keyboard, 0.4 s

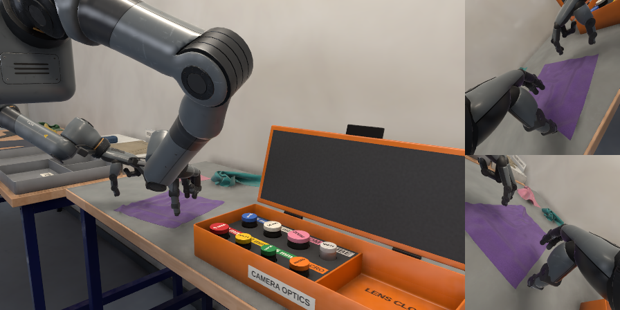R -132 336 958, 5 99 17, 28 -17 94, 76, tips 17 0 123, 28 92 125, 6 92 124, -13 40 67. L -303 333 1074, 17 98 5, -94 18 -28, 76, tips 17 1 123, 28 -92 125, 6 -92 125, -13 -41 67. Camera 397, 0 21 98, 100 0 0

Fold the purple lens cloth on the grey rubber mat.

R> d21 r25 w22 k5 e4 j2 x1 L> d14 r26 w33 k2 q10 j5 x1
